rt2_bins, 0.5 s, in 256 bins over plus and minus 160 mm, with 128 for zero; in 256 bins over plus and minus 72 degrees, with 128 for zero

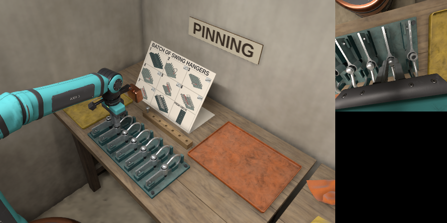R 546 220 88, 1 2 -100, -17 98 2, 16. Base. Camera 258 -609 900, 42 62 -66, 83 -56 0

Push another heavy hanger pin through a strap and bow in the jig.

0 128 128 128 128 128 129 182 128 128 128
